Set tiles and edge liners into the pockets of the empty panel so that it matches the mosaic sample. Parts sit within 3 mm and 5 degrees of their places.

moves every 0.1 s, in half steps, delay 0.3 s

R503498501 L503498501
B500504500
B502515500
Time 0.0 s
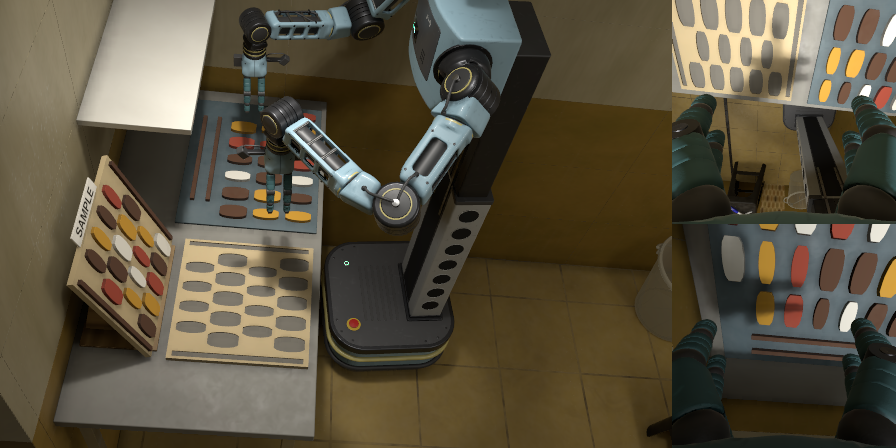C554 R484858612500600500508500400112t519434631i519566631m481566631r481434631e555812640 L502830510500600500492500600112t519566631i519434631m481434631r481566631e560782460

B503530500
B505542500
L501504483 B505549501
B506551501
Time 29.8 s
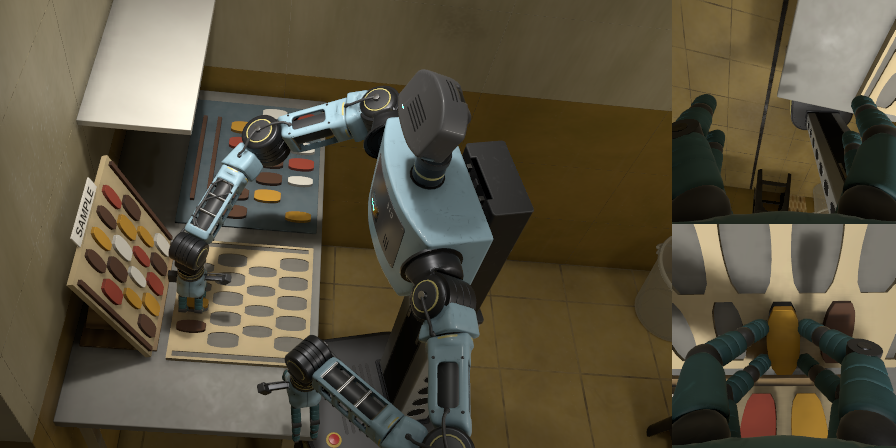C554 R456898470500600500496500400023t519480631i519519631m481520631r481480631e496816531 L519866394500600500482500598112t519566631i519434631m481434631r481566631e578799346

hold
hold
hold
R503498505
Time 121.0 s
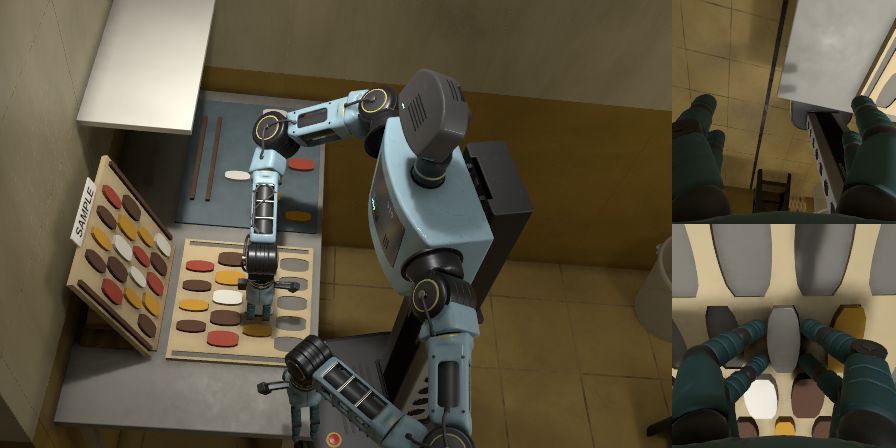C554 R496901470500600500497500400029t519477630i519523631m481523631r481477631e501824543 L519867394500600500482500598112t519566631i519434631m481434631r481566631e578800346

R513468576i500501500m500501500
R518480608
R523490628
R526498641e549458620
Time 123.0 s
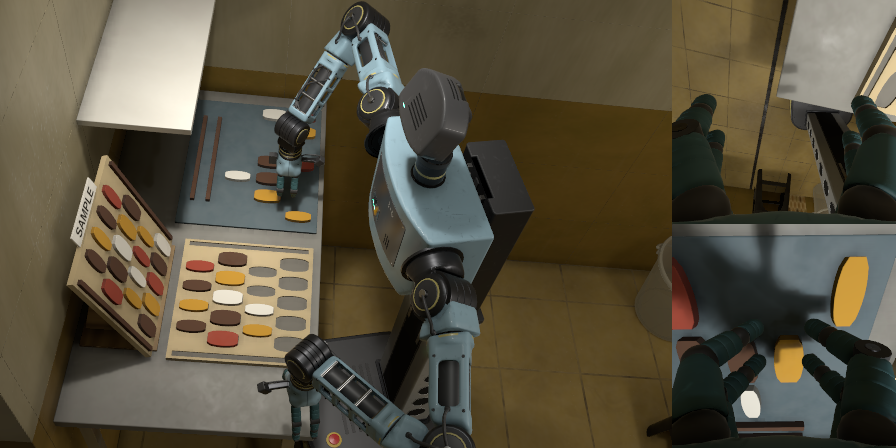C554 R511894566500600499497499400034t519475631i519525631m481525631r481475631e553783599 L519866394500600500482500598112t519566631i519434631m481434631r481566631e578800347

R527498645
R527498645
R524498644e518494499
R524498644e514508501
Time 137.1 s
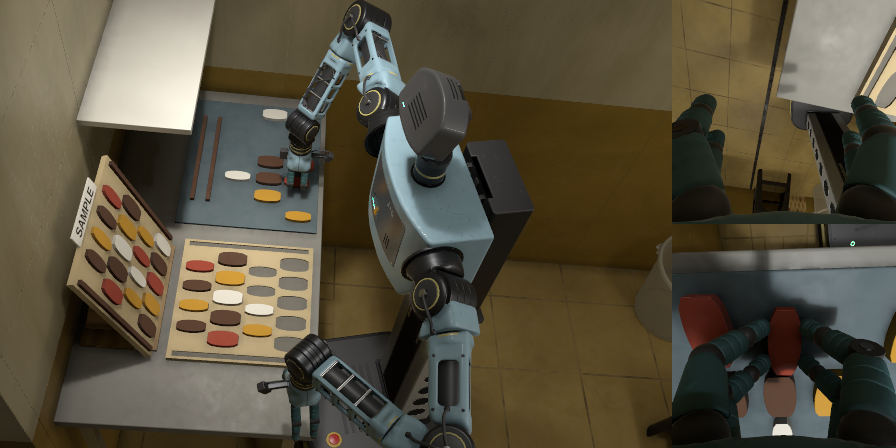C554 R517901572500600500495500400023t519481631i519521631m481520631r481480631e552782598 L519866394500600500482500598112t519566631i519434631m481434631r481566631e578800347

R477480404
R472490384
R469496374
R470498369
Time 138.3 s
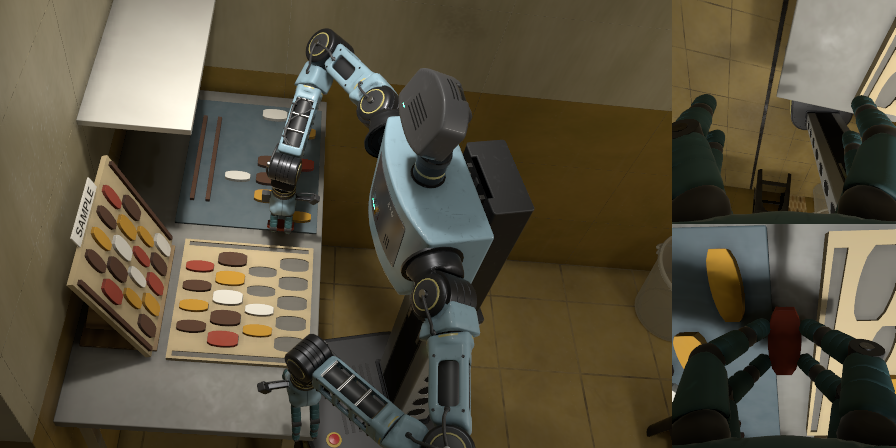C554 R506894524501600500495500400023t519481631i519521631m481520631r481480631e524806587 L519866394500600500482500598112t519566631i519434631m481434631r481566631e578800347

R471502370
R472508377
R478516397
R482520420498498501500
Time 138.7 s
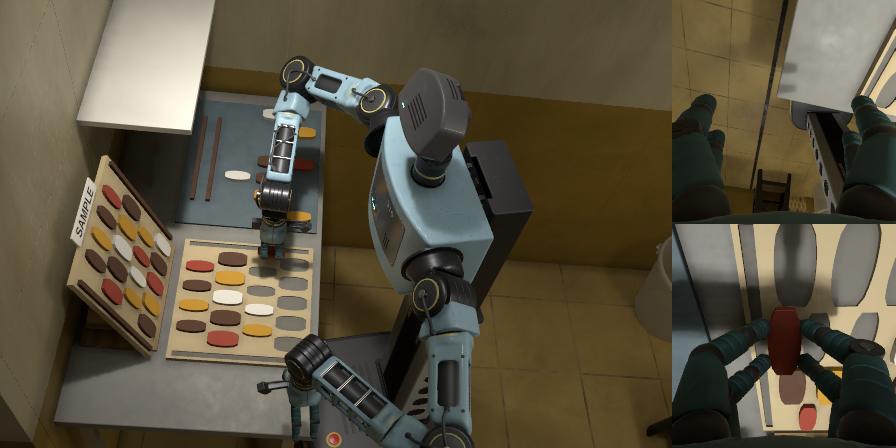C554 R501894502500600500496500400023t519481631i519521631m481520631r481480631e511816572 L519866394500600500482500598112t519566631i519434631m481434631r481566631e578799347

R492522451
R497520476
R500514493
hold
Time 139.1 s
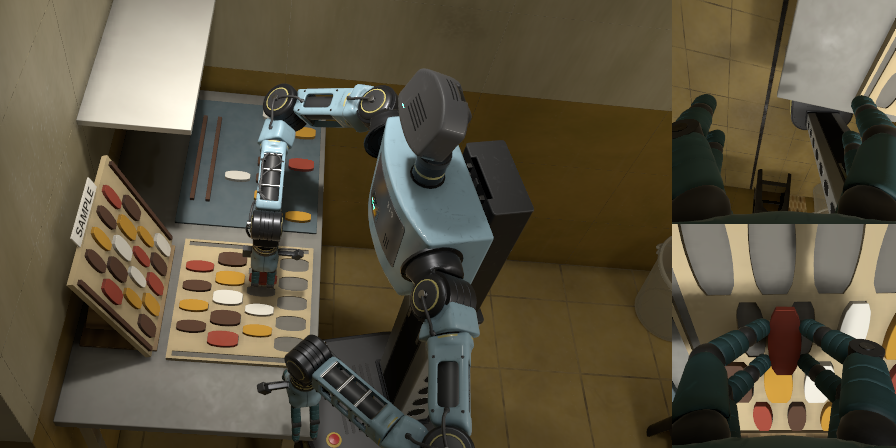C554 R497897486500600500497500400023t519481631i519521631m481520631r481480631e506822558 L519867394500600500482500598112t519566631i519434631m481434631r481566631e578799347

hold
hold
hold
hold
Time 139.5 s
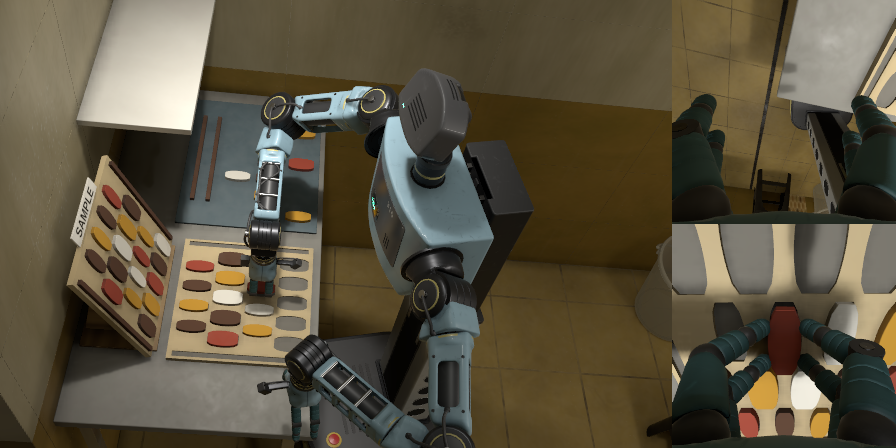C554 R497899484500600500497500400023t519481631i519521631m481520631r481480631e506823557 L519866394500600500482500598112t519566631i519434631m481434631r481566631e578799347

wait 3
R502508503500498500500
R502516503500496500500
R502520503
R502516503t500505499i500492498m500491498r500507498
R501510502t500502499i500497499m500497499r500502499
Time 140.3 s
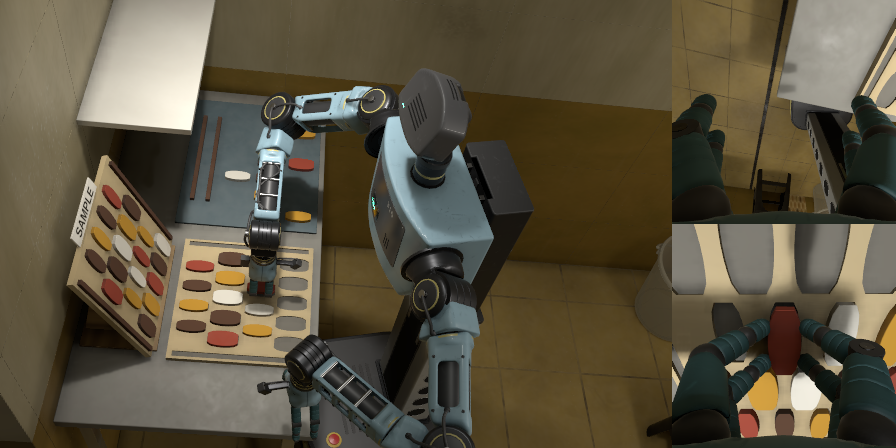C554 R497900484500600500498500400023t519481631i519521631m481520631r481480631e506823557 L519866394500600500482500598112t519566631i519434631m481434631r481566631e578799347

Rt500499500i500501500m500501500r500499500
Rt500497500i500503500m500503500r500497500
Rt500496500i500504500m500504500r500496500
Ri500503500m500503500r500497500
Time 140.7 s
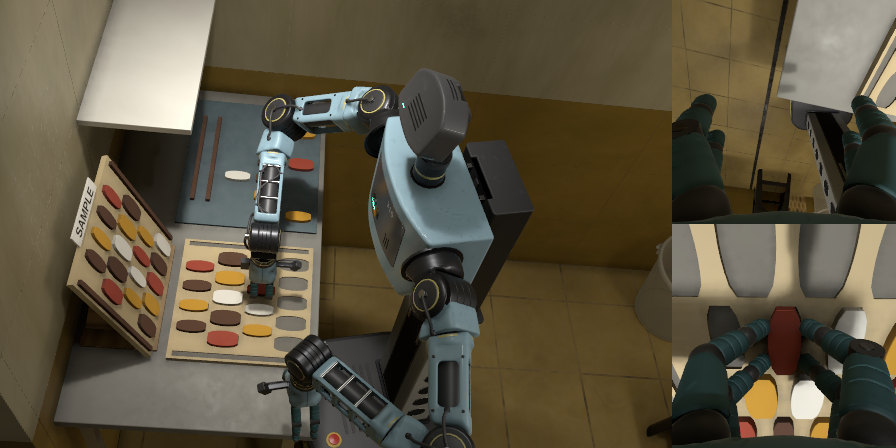C554 R497902484500600500499500400025t519481631i519522631m481521631r481479631e506824556 L519866394500600500482500598112t519566631i519434631m481434631r481566631e578799347

Ri500500499r500499500
Rt500499500i500499500
R501498502m500499500
R501488502e493490500
R502476503t500498500i500502500m500501500r500499500
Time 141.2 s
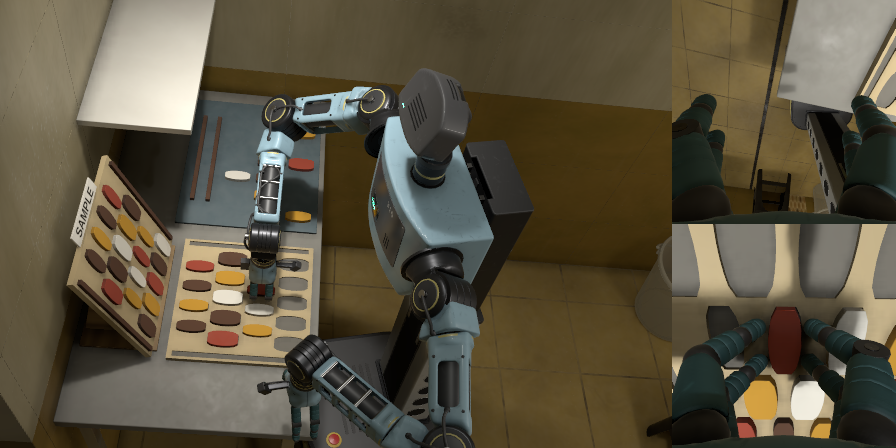C554 R497902484500600500499500400031t519477631i519524631m481525632r481476631e506824556 L519866394500600500482500598112t519566631i519434631m481434631r481566631e578799347

R505464509
R510458520
R518460545r500499500
R528468574
R540482602
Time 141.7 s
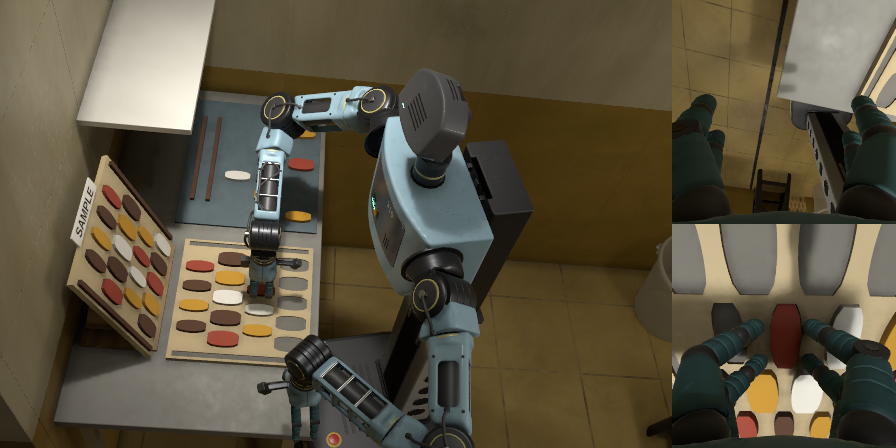C554 R497899485500600500499500400034t519475631i519525631m481525632r481475631e505822558 L519867394500600500482500598112t519566631i519434631m481434631r481566631e578799347

R550492622502502499500
R554498633
R555498637
R556498639
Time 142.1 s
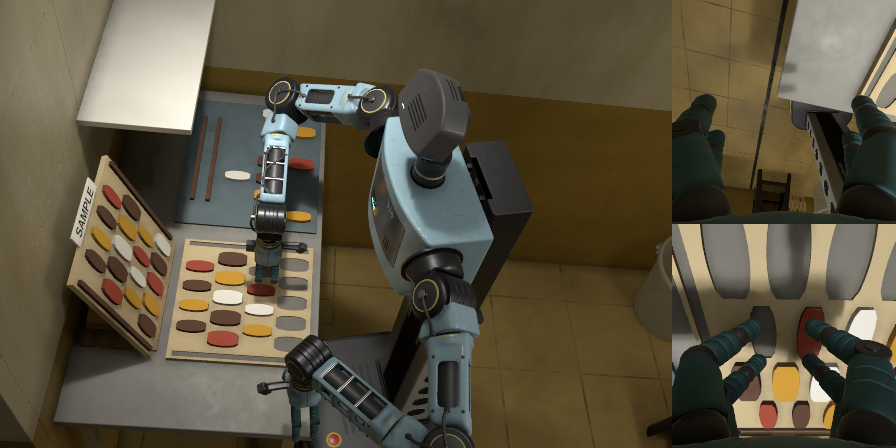C554 R501894496499600499499499400035t519475631i519526631m481525632r481475631e512816572 L519867394500600500482500598112t519566631i519434631m481434631r481566631e578799346

R555500637502502499500
R555504635
R553508627
R544516609
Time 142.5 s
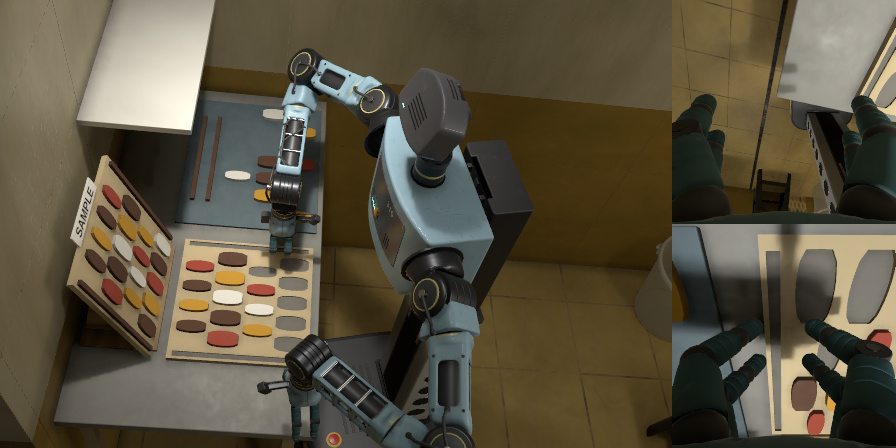C554 R509894518500600500498500400035t519474631i519526631m481525632r481475631e527806589 L519866394500600500482500598112t519566631i519434631m481434631r481566631e578799347

R535520586
R522520552
R512518528
R506512510
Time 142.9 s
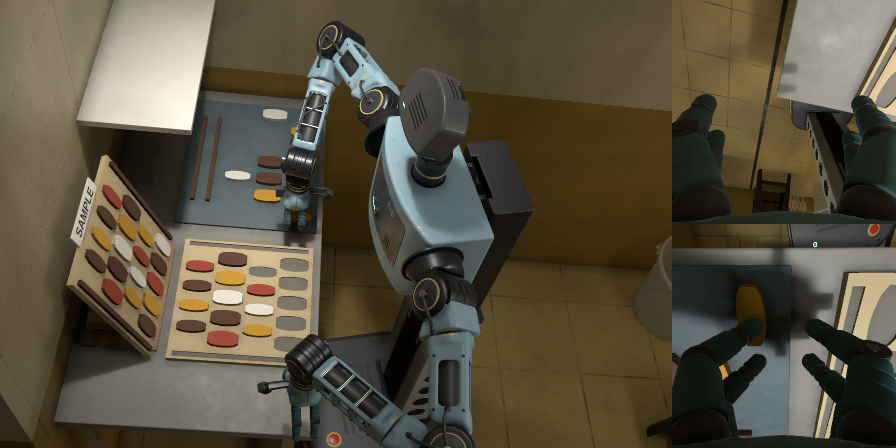C554 R517895538500600500497500400035t519474631i519526631m481525632r481475631e540794596 L520866394500600500482500598112t519566631i519434631m481434631r481566631e578800347

hold
hold
hold
hold
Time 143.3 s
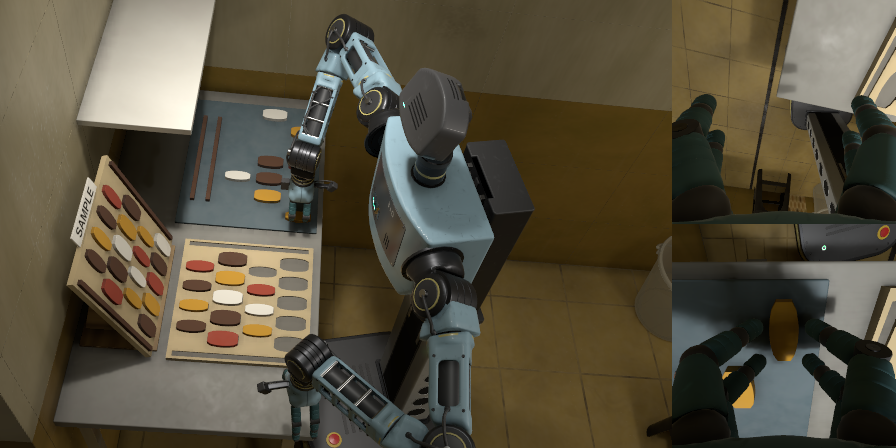C554 R519898543500600500497500400035t519474631i519526631m481525632r481475631e541794597 L519866394500600500482500598112t519566631i519434631m481434631r481566631e578800347

hold
hold
R502500499
hold
R502500499
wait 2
R500512500500502500500
R500524500
R502528499
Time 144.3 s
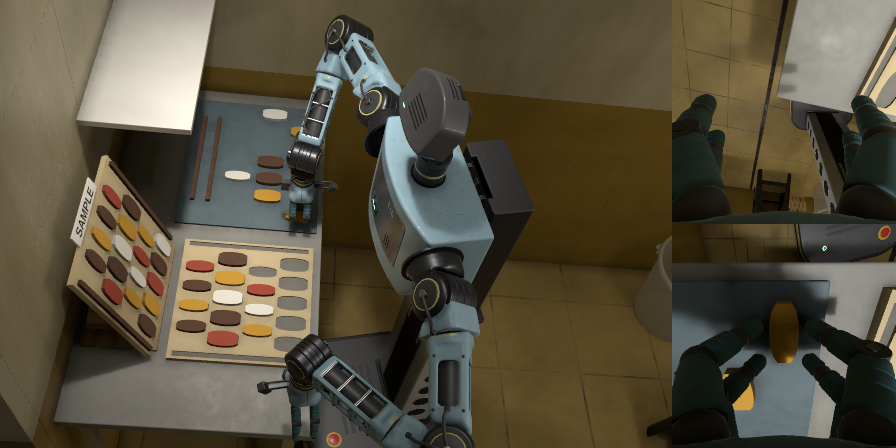C554 R519898543500600500497500400035t519474631i519526631m481525632r481475631e541794597 L519866394500600500482500598112t519566631i519434631m481434631r481566631e578800347

R502524499
R503514501498500501500
hold
hold
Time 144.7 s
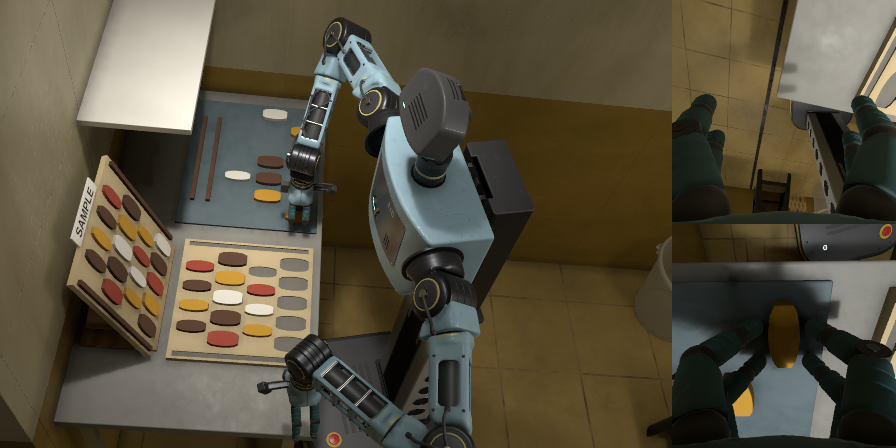C554 R519902543500600501496501400035t519474631i519526631m481525632r481475631e539796596 L519866394500600500482500598112t519566631i519434631m481434631r481566631e578800347

Rt500505500i500495500m500494500r500505500
hold
Rt500505500i500495500m500494500r500505500
Rt500505500i500495500m500494500r500505500
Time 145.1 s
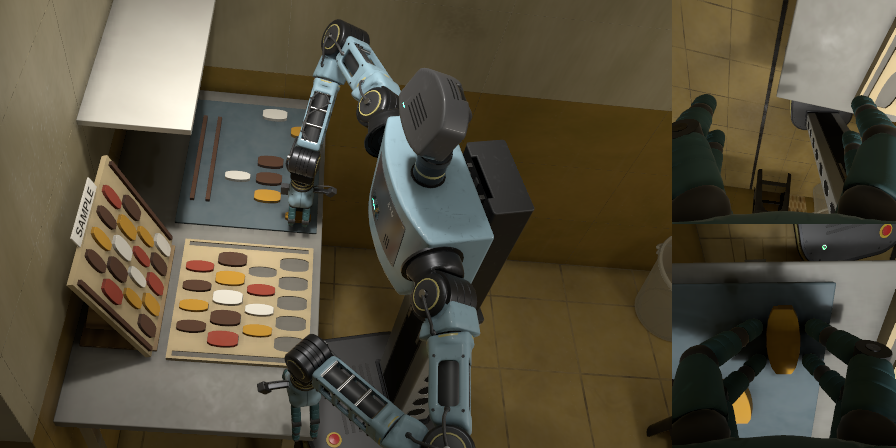C554 R519903543500600500496500400035t519475631i519526631m481525632r481475631e539796596 L519866394500600500482500598112t519566631i519434631m481434631r481566631e578800347

Rt500501500i500495500m500499499r500501500
Rt500503499i500497499m500495498r500504499
Rt500506498i500492497m500489496r500509497
Rt500508497i500490496m500488496r500511496
R502498499
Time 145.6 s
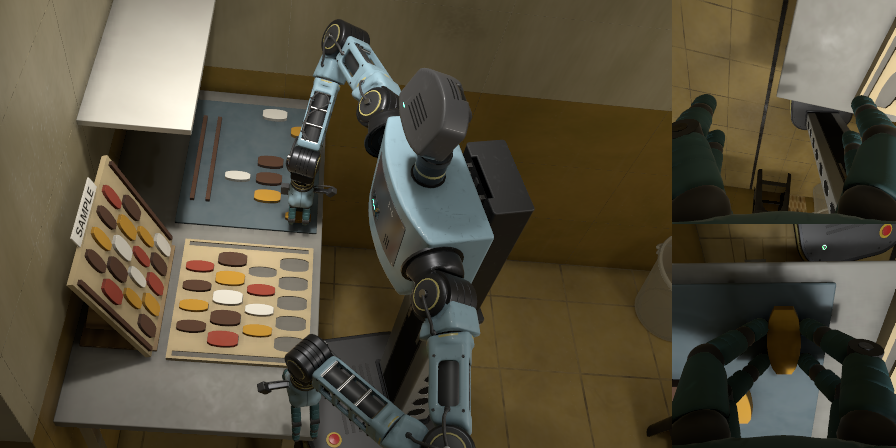C554 R519903543500600500496500400025t519479632i519520631m481521632r481479632e539796596 L519866394500600500482500598112t519566631i519434631m481434631r481566631e578800347

R502488499i500491497
R500474500
R491460496t499506498
R478452490
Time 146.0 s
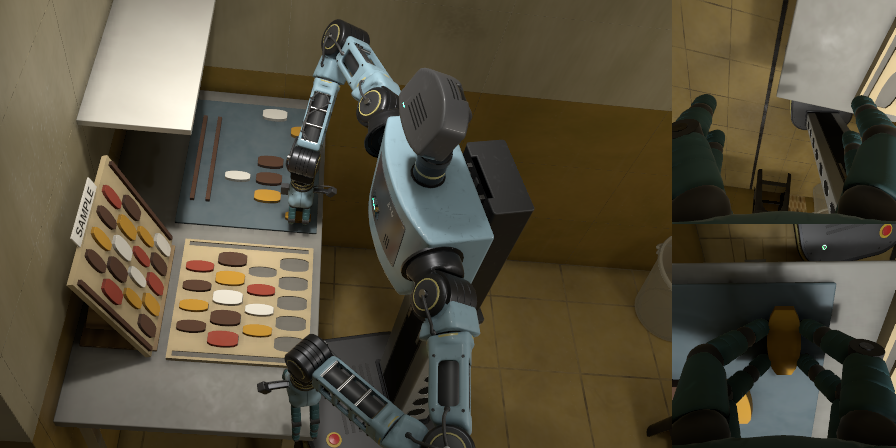C554 R519903543500600500496500400023t519481631i519520631m481520631r481480631e539796596 L519866394500600500482500598112t519566631i519434631m481434631r481566631e578800347

R447456474
R418466456
R395480437
R387490425e410552456
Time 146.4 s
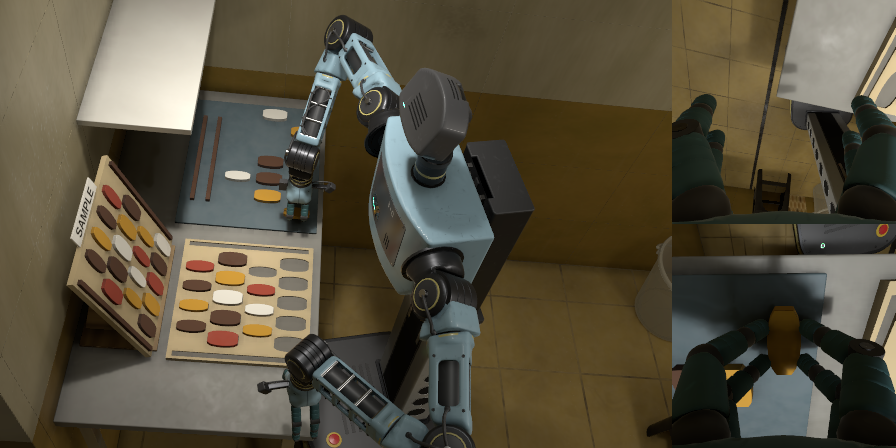C554 R515896542500600500496500400023t518480631i519520631m481520631r481480631e540794596 L520866394500600500482500598112t519566631i519434631m481434631r481566631e578800347

R394494417
R409496415
R431496413
R454496411
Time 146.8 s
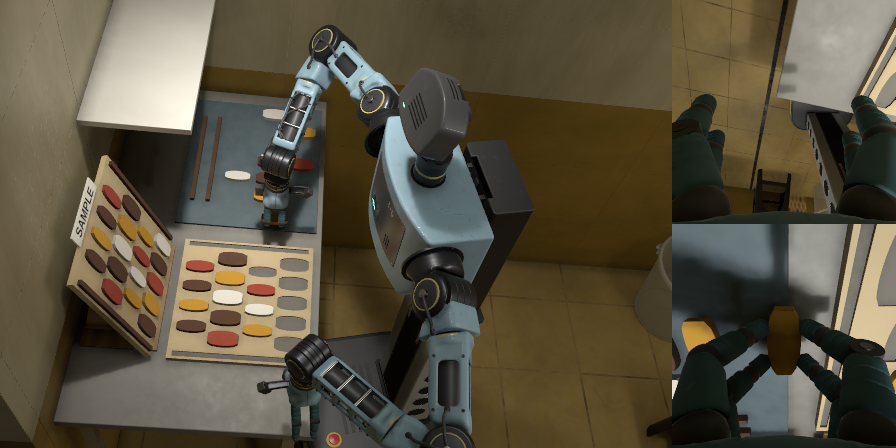C554 R498894531501600500496500400023t518481631i519520631m481520631r481480631e528802590 L519866394500600500482500598112t519566631i519434631m481434631r481566631e578800347

R477498411
R497498410
R519504411
R537508415
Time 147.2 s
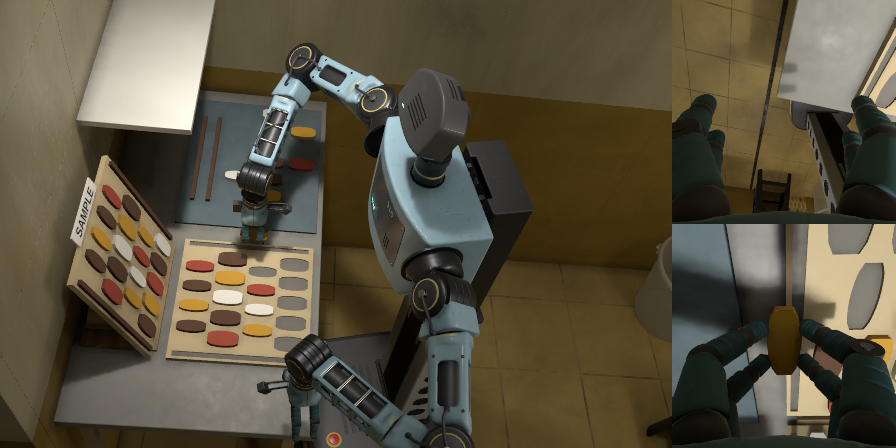C554 R489894516501600500496500400023t518481631i519520631m481520631r481480631e517808581 L519866394500600500482500598112t519566631i519434631m481434631r481566631e578800346

R544516427
R543522444
R530522465
R517520482
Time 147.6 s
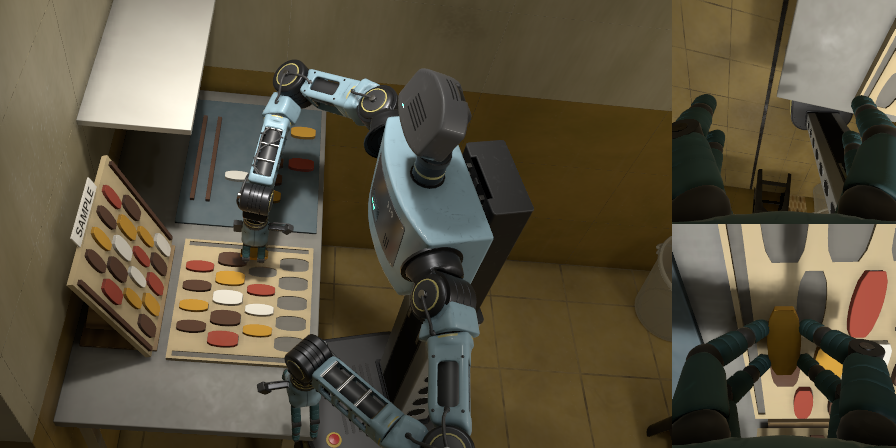C554 R493895503500600500496500400023t518481631i519520631m481520631r481480631e511814572 L519866394500600500482500598112t519566631i519434631m481434631r481566631e578800346

R510514494
hold
hold
hold
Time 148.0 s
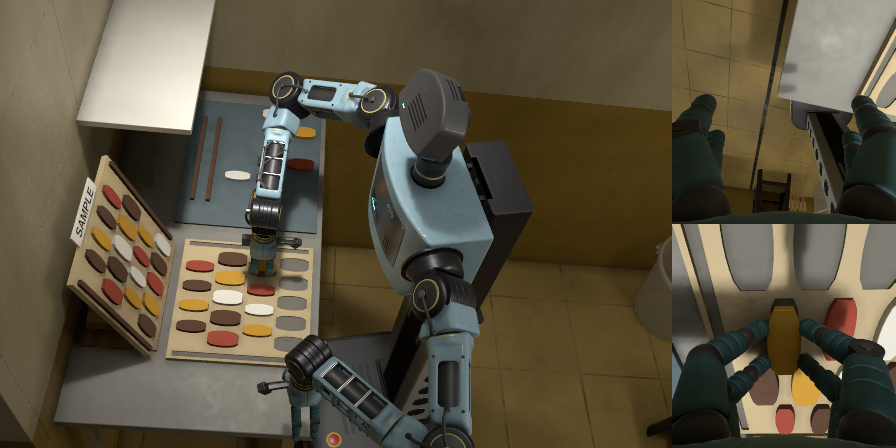C554 R497898498500600500496500400023t518481631i519520631m481520631r481480631e510818569 L519866394500600500482500598112t519566631i519434631m481434631r481566631e578800346

hold
R501508502500498500500
R501516502500496500500
R501520502
R501518502t500504499i499493498m499492498r499508498
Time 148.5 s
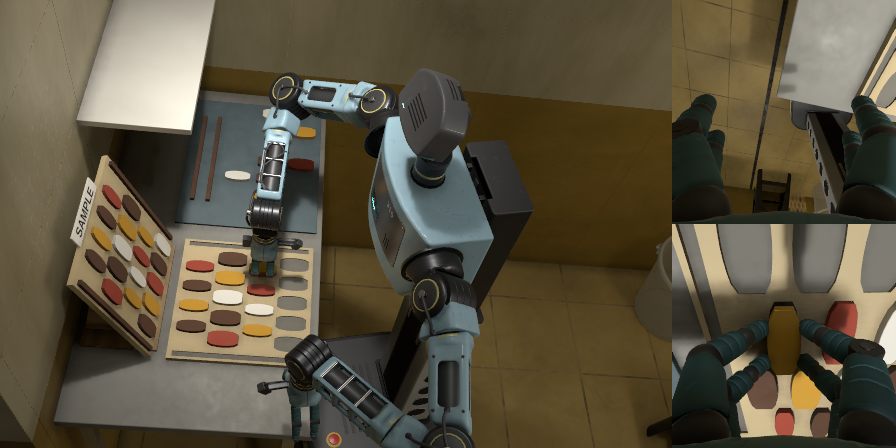C554 R497899498500600500497500400023t518481631i519520631m481520631r481480631e510818569 L519866394500600500482500598112t519566631i519434631m481434631r481566631e578800346

Rt500501499i500498499m500497499r500503499
Rt500499500i500501500m500501500r500499500
Rt500497500i500503500m500503500r500497500
R503500501
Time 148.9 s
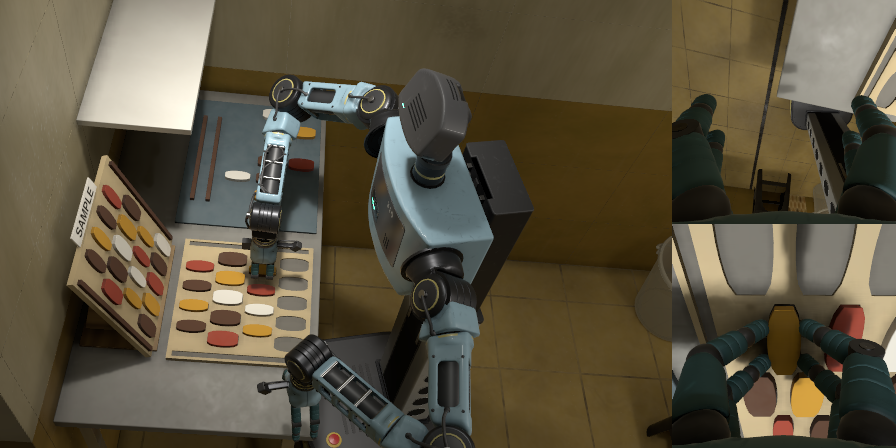C554 R497902498500600500498500400024t518480631i519520631m481520631r481480631e510819568 L519866394500600500482500598112t519566631i519434631m481434631r481566631e578800346

hold
R503498501m500502500r500499500
R501488502r500499500
R501476502t500494500i500506500m500506500r500494500
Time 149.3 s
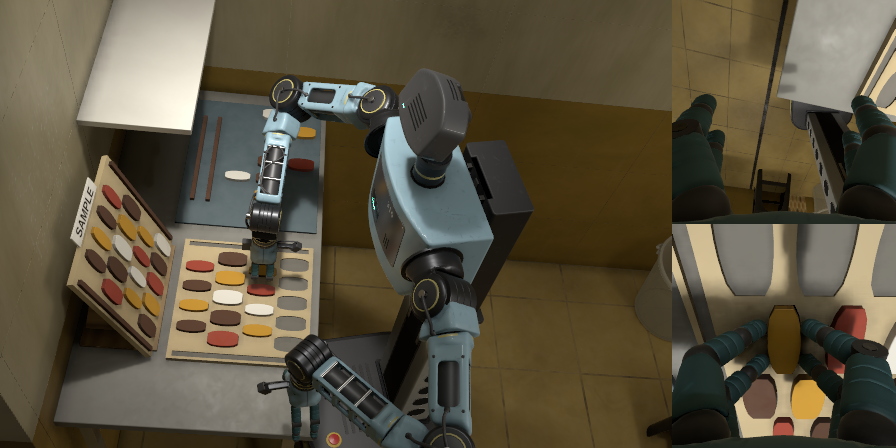C554 R497902498500600500498500400030t518477631i519523631m481523631r481477631e510819568 L519866394500600500482500598112t519566631i519434631m481434631r481566631e578800346

R501464509t500493500i500507500m500506500r500493500
R503458521
R502460550
R504468580
R504480612
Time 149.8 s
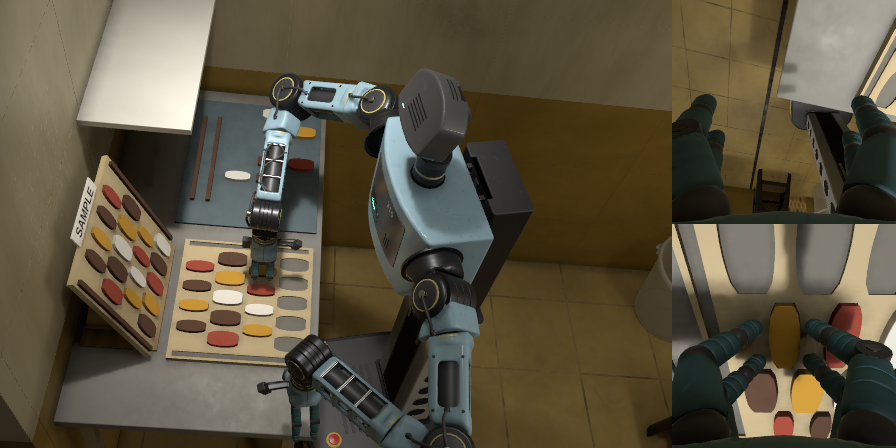C554 R497899498500600500498500400040t518471631i519528631m481528632r481472631e511817570 L519866394500600500482500598112t519566631i519434631m481434631r481566631e578800346

R505490632
R504496647
R505500651502502499500
R505500651
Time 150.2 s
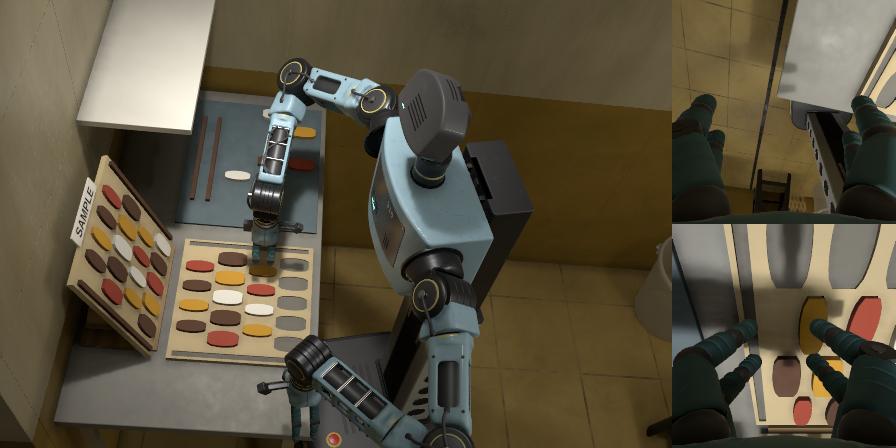C554 R497894511500600499498499400044t518470631i519530631m481530631r481470631e519809582 L519866394500600500482500598112t519566631i519434631m481434631r481566631e578799346

R505500651
R505498651
R505498651
R505502649500502500500
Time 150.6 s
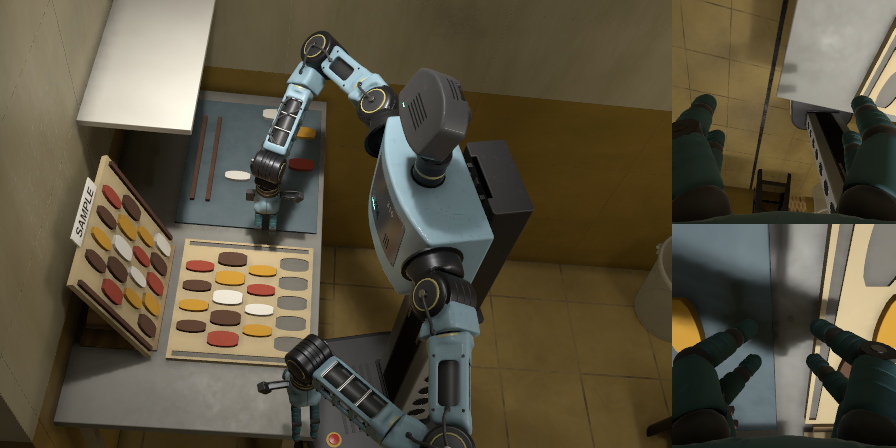C554 R497894535500600500498500400044t518470631i519530631m481530631r481470631e533799593 L519866394500600500482500598112t519566631i519434631m481434631r481566631e578800347

R506508641
R505514621501502502500
R505518593
R503518559
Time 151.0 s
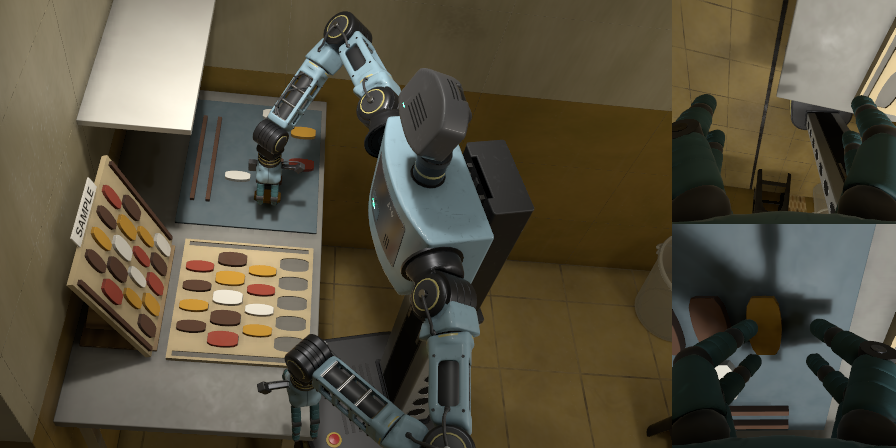C554 R497894560501600499497499400044t518470631i519530631m481530631r481470631e544789597 L519866394500600500482500598112t519566631i519434631m481434631r481566631e578800347

R502516531
R503512512
hold
hold
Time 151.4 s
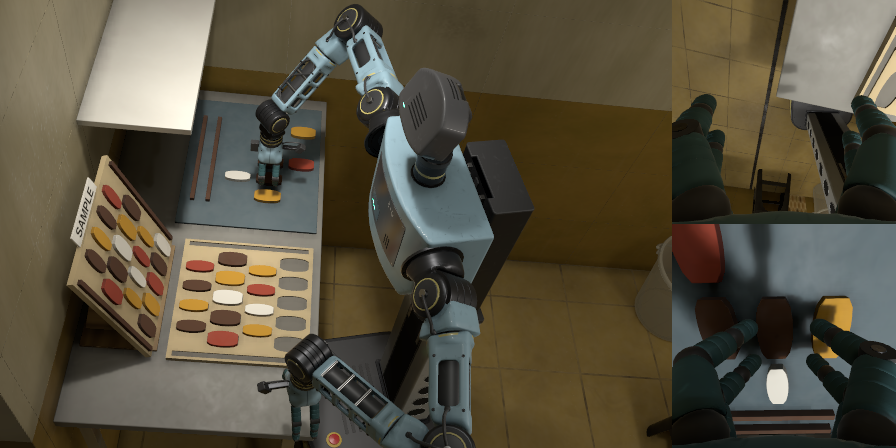C554 R498897574500600499497499400044t518470631i519530631m481530631r481470631e546787598 L519866394500600500482500598112t519566631i519434631m481434631r481566631e578800347

hold
hold
R501512497
R502524496
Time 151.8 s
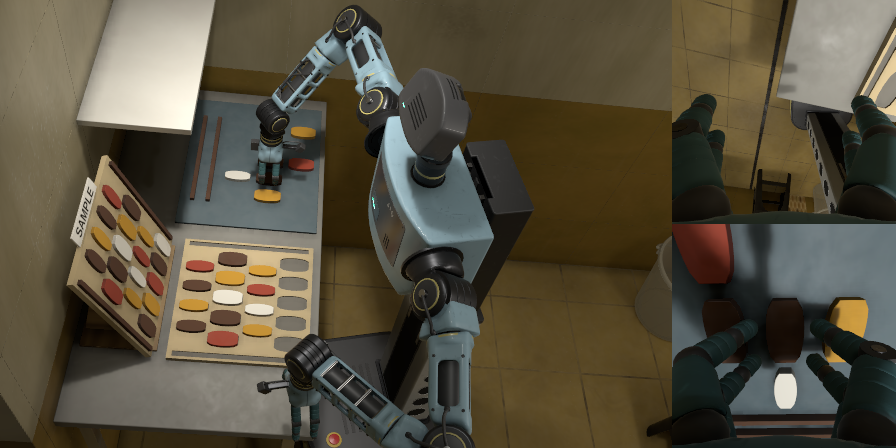C554 R498898575500600500496500400044t518470631i519530631m481530631r481470631e546788598 L519866394500600500482500598112t519566631i519434631m481434631r481566631e578800347

R503530498
R503524498
R502514499500502500500
hold
hold
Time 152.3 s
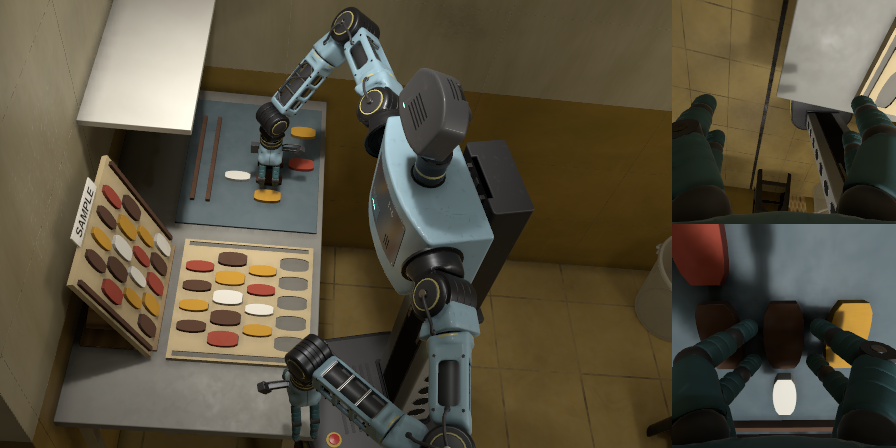C554 R498902575500600500496500400044t518470631i519530631m481530631r481470631e544790597 L519866394500600500482500598112t519566631i519434631m481434631r481566631e578800347

Rt500505500i500495500m500494499r500505500
hold
Rr500505500
Ri500495500m500495500r500505500
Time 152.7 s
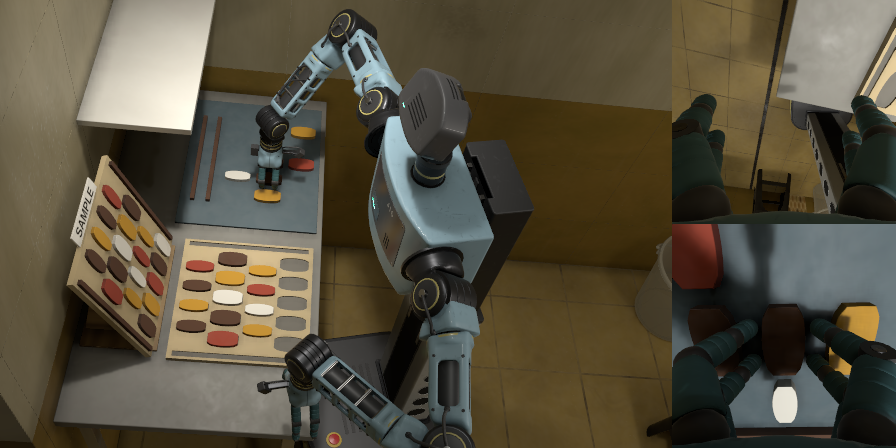C554 R498903575500600500496500400043t518470631i519530631m481530631r481470631e543791597 L519866394500600500482500598112t519566631i519434631m481434631r481566631e578800347

Rt500499500i500495500m500501500r500501500
Rt500501500i500498500m500498500r500503500
Rt500505499i500494498m500493498r500508498
Rt500508498i500491497m500489497r500511497
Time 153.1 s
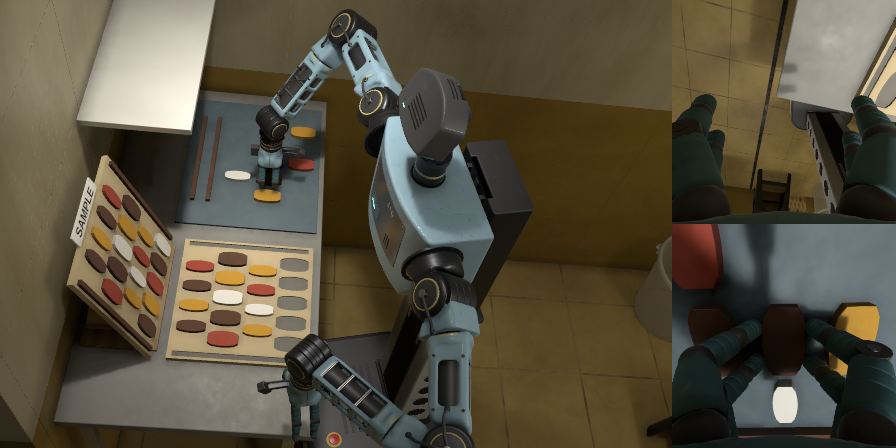C554 R498903575500600500496500400035t518474631i519525631m481525631r481474631e543791597 L519866394500600500482500598112t519566631i519434631m481434631r481566631e578800347

R502498499
R502488499
R503474498
R502460492t500505499
R505452481
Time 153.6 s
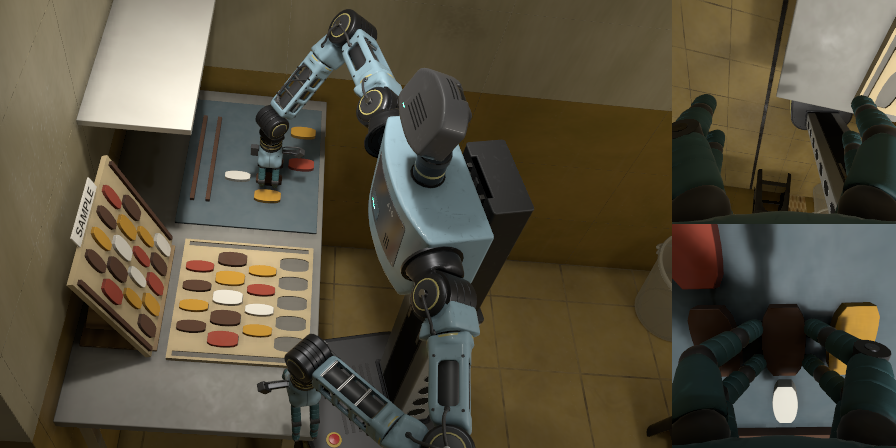C554 R498903575500600500496500400033t518475630i519524631m481524631r481475631e543790597 L519866394500600500482500598112t519566631i519434631m481434631r481566631e578800347

R508456455
R511464426
R514478398
R517488378
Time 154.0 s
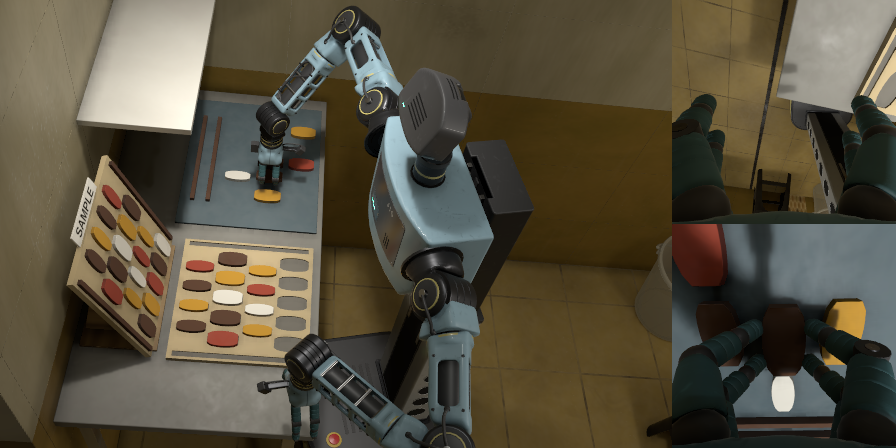C554 R498897573500600500496500400033t518475630i519524631m481524631r481475631e546787598 L519866394500600500482500598112t519566631i519434631m481434631r481566631e578800347

R517496366
R519498360
R519498360e433556475
R520498359e422558463
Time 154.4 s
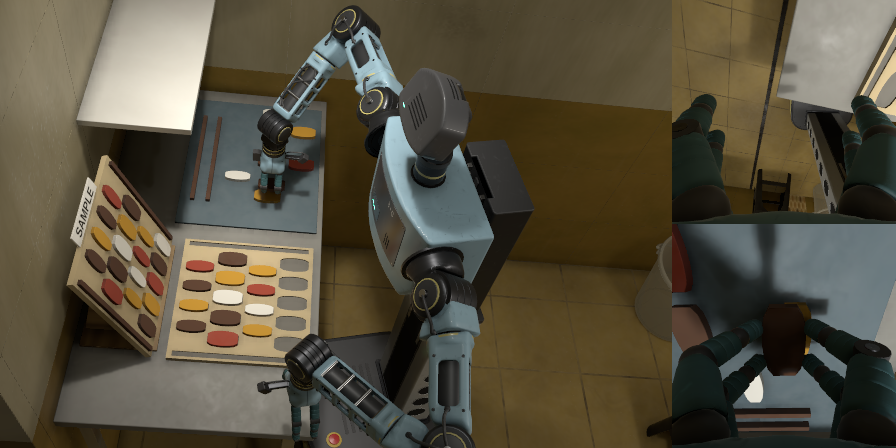C554 R500894557500600500496500400033t518475630i519524631m481524631r481475631e542791597 L519866394500600500482500598112t519566631i519434631m481434631r481566631e578800347

R519498360500498500500e417562454
R520498362e414566442
R520498359
R520498359
